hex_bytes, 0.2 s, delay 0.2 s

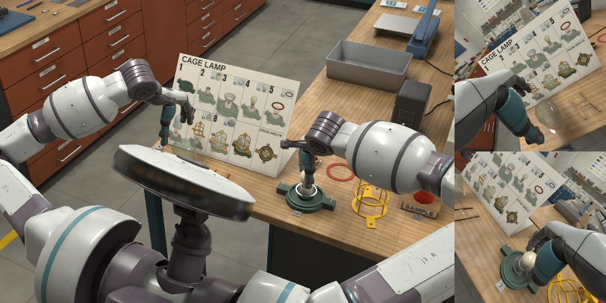R 221 924 1116, 1 100 -1, 7 1 100, 46, tips 22 24 153, 34 91 155, 9 91 155. L -160 876 1277, 1 100 1, -46 1 -89, 103, tips 21 4 154, 34 -119 155, 9 -119 154. Base. Camera 1021, 0 60 80, 100 1 0

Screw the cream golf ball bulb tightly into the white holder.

8007FB7FC7FD7FD587AF08028018008008138017FF8297F6800800800800800800236800800800800800800800800800800800800
